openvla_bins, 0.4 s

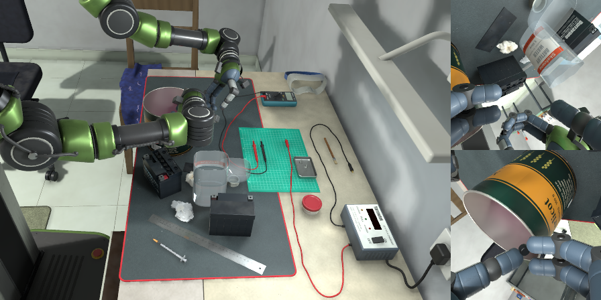R -138 -106 1103, -42 7 90, -27 94 -20, 4, tips 0 -11 129, 12 10 131, -12 9 130. L -28 -118 1131, -31 94 -12, 55 7 -83, 46, tips 0 32 129, 12 -30 130, -12 -31 130. Base. Camera 862, 7 -74 -67

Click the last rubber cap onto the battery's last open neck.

114 151 128 83 133 97 3 128 128 128 128 128 128 128 128 128 134 143 138 165 167 127 92 128 128 128 128 128 128 128 128 128 128 128 128
